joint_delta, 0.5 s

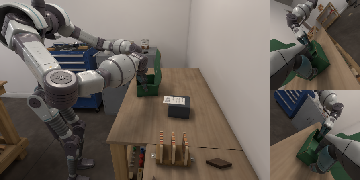R joints 66 48 -68 104 81 -52 -48, 648 -95 69, 28 1 -96, 0 100 1, 26, tips 21 27 154, 22 92 155, 9 54 93. L joints 52 47 -55 102 88 -48 -58, 643 92 49, 28 -19 -94, -1 98 -20, 0, tips 20 -50 151, 24 -74 154, 9 -56 78. Torso joints 553. Base. Camera 585 -1106 559, -1 89 -45, 100 -2 -6

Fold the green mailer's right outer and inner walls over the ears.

R545443431494356379590488t500507499i501491498m500500496 L498486491475497491488500t506471486i506532485m500500500 B500500500
